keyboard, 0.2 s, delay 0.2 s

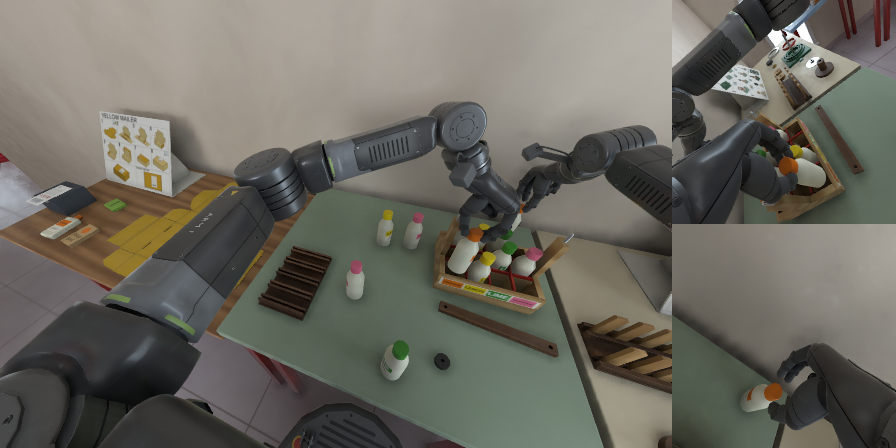R 496 382 474, 1 100 0, 34 0 94, 36, tips 15 21 125, 23 72 125, 6 72 126, -10 40 66, -21 39 59. L 276 331 314, 1 100 1, -94 0 34, 18, tips 16 -28 124, 23 -62 125, 6 -61 126, -10 -43 55, -22 -42 51. Base. Camera 514, -2 69 72, 100 2 0

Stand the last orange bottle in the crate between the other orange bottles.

R> f4 x18 thumb 0 4 0 index 0 -3 0 middle 0 -4 0 L> f23 x15
